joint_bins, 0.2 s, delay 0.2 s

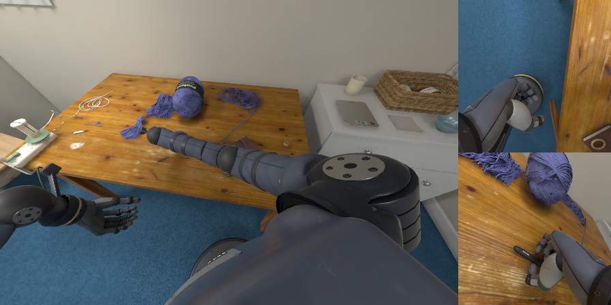R joints 49 0 -45 50 -5 -89 90, 666 -130 -4, 0 0 -100, 56 -83 0, 14, tips 17 26 106, 18 67 107, 6 44 74, -10 40 66, -22 39 59. L joints 69 56 -80 124 84 -74 151, 405 110 143, -7 -81 -58, -6 -57 82, 34, tips 15 -22 125, 21 -71 126, 4 -72 126, -12 -72 122, -27 -74 109. Torso joints 666. Head -35 53. Camera 110 -43 619, 49 -35 -80, -58 -81 0

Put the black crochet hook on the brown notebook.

128 128 128 128 128 128 128 19 129 132 128 128 124 128 128 128 128 128 128 128 128 128 128 128 128 128 128 128 128 128 91 128 128 128 128 128 128 128 128 128 128 128 128 128 128 128 128 128 128
